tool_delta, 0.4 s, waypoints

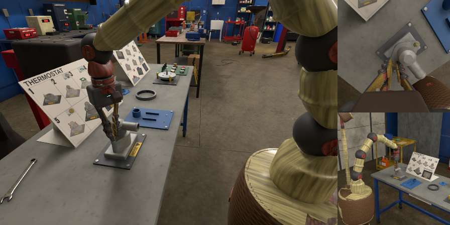R -190 373 500, 1 100 0, 75 -1 66, 12. Camera 1325, 0 50 86, 100 0 0

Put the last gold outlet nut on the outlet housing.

R500500507500500500489
